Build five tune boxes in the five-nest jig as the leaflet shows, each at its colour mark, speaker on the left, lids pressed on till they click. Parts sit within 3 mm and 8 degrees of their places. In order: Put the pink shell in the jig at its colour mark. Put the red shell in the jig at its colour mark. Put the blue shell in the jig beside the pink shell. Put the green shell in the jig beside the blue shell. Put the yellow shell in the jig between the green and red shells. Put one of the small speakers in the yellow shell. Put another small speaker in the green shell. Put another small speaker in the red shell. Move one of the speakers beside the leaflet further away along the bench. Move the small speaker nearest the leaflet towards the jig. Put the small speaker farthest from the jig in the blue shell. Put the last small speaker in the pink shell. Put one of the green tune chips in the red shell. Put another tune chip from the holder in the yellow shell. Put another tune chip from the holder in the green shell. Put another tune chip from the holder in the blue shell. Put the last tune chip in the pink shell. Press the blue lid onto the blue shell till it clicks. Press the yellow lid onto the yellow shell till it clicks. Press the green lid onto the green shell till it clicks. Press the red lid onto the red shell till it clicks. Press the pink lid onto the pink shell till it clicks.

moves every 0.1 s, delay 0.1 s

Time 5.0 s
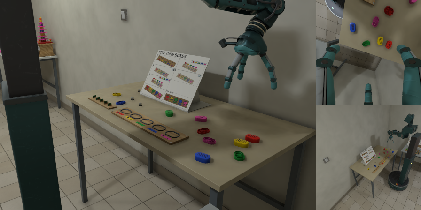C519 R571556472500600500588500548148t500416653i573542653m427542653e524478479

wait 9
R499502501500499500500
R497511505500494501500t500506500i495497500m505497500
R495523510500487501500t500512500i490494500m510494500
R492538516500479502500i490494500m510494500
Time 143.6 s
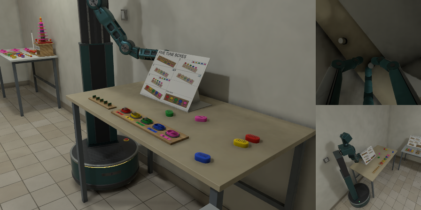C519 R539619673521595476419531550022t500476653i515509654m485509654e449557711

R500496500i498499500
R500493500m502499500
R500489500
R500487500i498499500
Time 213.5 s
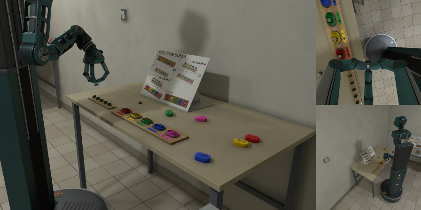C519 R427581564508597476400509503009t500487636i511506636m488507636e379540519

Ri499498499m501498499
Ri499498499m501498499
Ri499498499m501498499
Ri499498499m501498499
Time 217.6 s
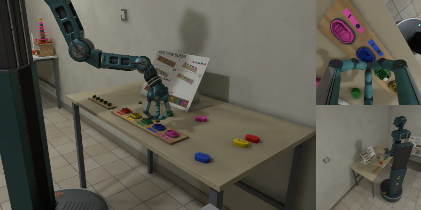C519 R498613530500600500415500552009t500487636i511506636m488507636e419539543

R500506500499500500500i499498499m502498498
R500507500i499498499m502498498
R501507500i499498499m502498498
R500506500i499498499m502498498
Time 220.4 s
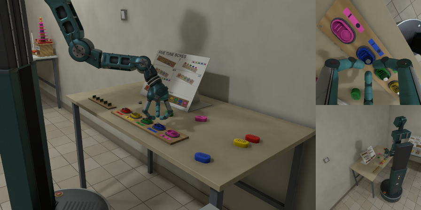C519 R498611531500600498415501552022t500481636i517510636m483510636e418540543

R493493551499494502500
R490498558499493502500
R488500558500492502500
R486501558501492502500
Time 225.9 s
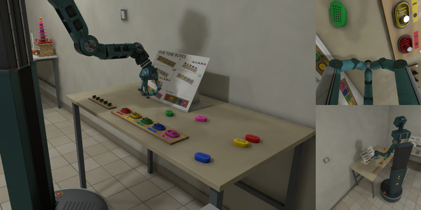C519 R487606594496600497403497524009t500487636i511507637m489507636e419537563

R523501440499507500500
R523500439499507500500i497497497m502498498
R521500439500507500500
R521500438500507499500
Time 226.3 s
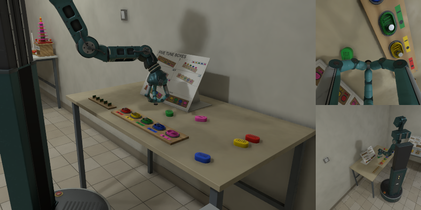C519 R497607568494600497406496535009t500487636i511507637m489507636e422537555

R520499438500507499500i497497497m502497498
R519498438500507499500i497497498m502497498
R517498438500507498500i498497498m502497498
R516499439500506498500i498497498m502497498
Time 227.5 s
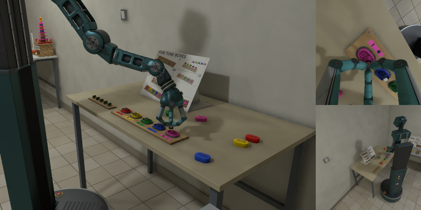C519 R512613513500600500415500553009t500487636i511507636m489507636e437530535

Ri498497498m502497498
Ri498497498m502497498
Ri498497498m502497498
Ri498497498m502497498
Ri498497498m502497498
R500502500i498497498m502497498
R500505500499500500500i498497498m502497498
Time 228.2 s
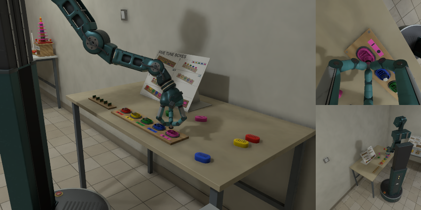C519 R512613513500600500415500553009t500487636i511507636m489507636e437530535

R500506500i498497498m502497498
R500506500499500500500i498497498m502497498
R500506500i498497498m502497498
R500506500i498497498m502497498
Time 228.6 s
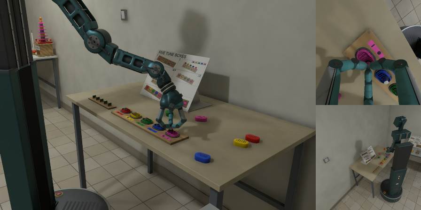C519 R511615513500600499415501553009t500487636i511507636m489507636e438529535

R500506500i498497498m502497498
R500506500i498497498m502497498
R500505500i498497498m502497498
R500503500i498497498m502497498
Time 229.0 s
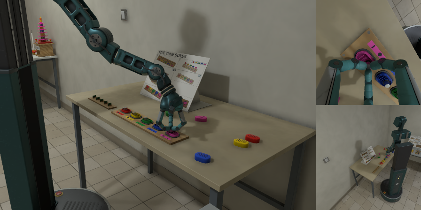C519 R511618513500600499415501553009t500487636i511507636m489507636e440528534

Ri498497498m502497498
Ri498497498m502497498
R500501500i498497498m502497498
Ri498497498m502497498
Ri498497498m502497498
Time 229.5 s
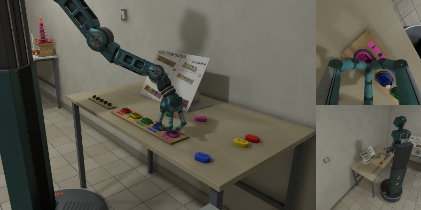C519 R512618513500600499415501553009t500487636i511507636m489507636e441527534

Ri498497498m502497498
Rt500501499i499498499m501498499
R499500500t500500501i499500500m501500500
Rt500499500i501501500m499501500
R500500500t500498500i502501500m498501500
Rt500497500i503502500m497502500
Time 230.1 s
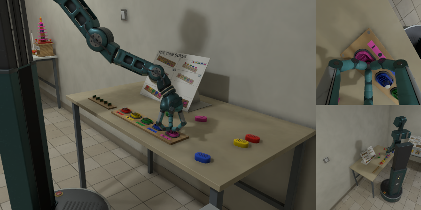C519 R511618513500600499415501553010t500487636i511507636m489507636e440528534

Rt500496500i503502500m497502500
Rt500496500i504502500m496502500
hold
hold
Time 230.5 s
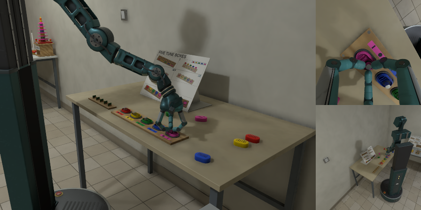C519 R511618513500600499415501553018t500483636i515509636m485509636e441528534

R500496500
R500492500
R500488500
R499485501
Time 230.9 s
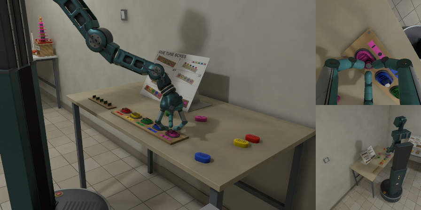C519 R512617513500600499415501553021t500481636i517510636m483510636e439529534

R497483506500501501500
R495482513499502502500
R485483527498504504500
R475486541498506505500
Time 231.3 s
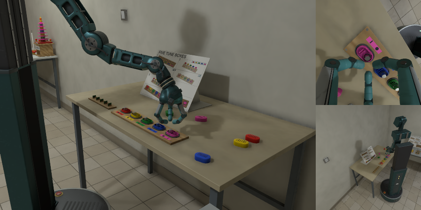C519 R510609515499600498416500554021t500481636i517510636m483510636e434532537

R468492549498506504500
R464499550498506503500
R462502549499506502500
R462503549499506501500
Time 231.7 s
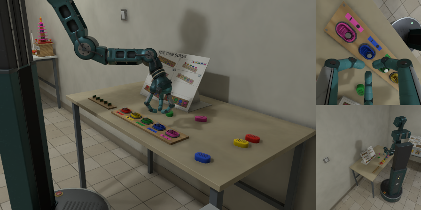C519 R498606534494600495421498561021t500481636i517510636m483510636e422538545

R462503548499506501500
R461503547500505501500
R460502547500505501500
R459501547500505501500
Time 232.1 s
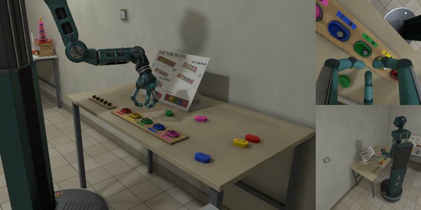C519 R481606555493600494426499567021t500481636i517510636m483510636e410542550

R459501547501504500500
R458501546501504499500
R457501545501504499500
R456500544501504499500
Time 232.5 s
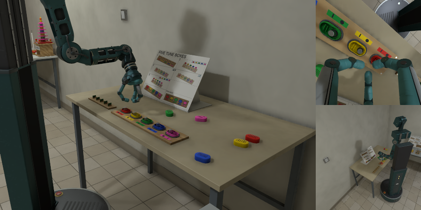C519 R464607574494600494430500572021t500481636i517510636m483510636e402543552

R456500544502504499500
R456500543502504499500
R459503539503504498500
R463507534503503498500
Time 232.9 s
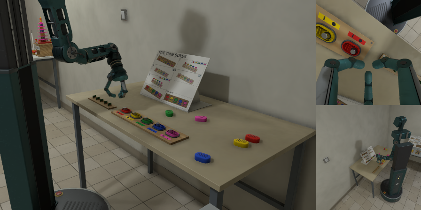C519 R445606593497600496435501576021t500481636i517510636m483510636e398543554

R474512523503502499500
R485514514502501499500
R493510506501501500500
hold
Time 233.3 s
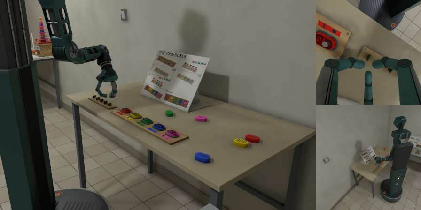C519 R434611603500600499437501578021t500481636i517510636m483510636e397543558

hold
hold
hold
R500505500501499500500
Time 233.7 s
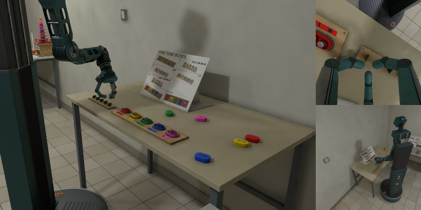C519 R433612604500600499438500578021t500481636i517510636m483510636e397543558

R500509500
R500513499
R500514500
R500513500
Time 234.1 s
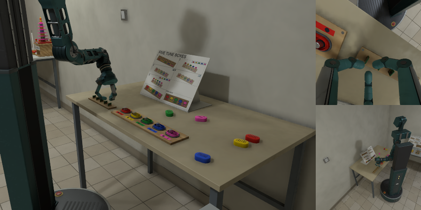C519 R433615604500600500437500578021t500481636i517510636m483510636e397543558

R500511501
R500509500
R500506500
hold
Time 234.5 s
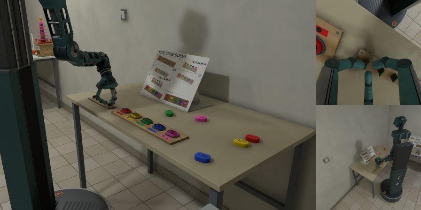C519 R433620604500600500437500578021t500481636i517510636m483510636e397542559

hold
hold
R500500499t500505500i496498500m504498500
hold
Rt500505500i496498500
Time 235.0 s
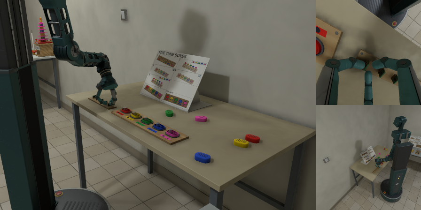C519 R433621604500600500437500578018t500483636i515509636m485509636e398542560

Rt500504500i496498500m504498500
Rt500504500i496498500m504498500
Ri496498500m504498500
Rt500499500i496498500m504498500
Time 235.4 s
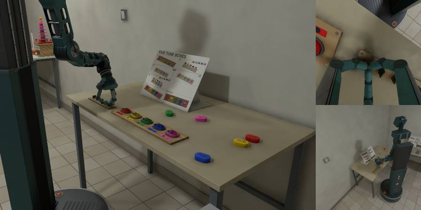C519 R433621604500600500437500578008t500489636i511506636m489506636e397542559

Rt500500499i499499499m501499499
Rt500502498i499499498m501499498
Rt500503499i498499498m502499498
hold
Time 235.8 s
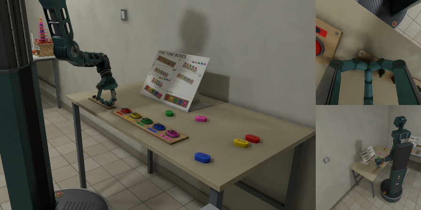C519 R433621604500600500437500578005t500488636i509505636m491505635e397542559

hold
R500496500
R500492500
R500488500
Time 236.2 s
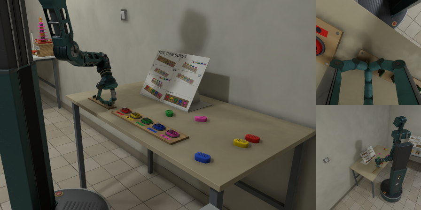C519 R433620604500600500437500578004t500489636i509505636m491505635e397542559

R501485500
R505481497
R512480491499500501500
R524482480
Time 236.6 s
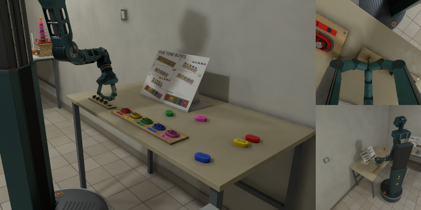C519 R435613603500600500437500578004t500488636i509505636m491505635e397543557

R534487471
R538493465500501500500
R538498463m501500500
R534504464
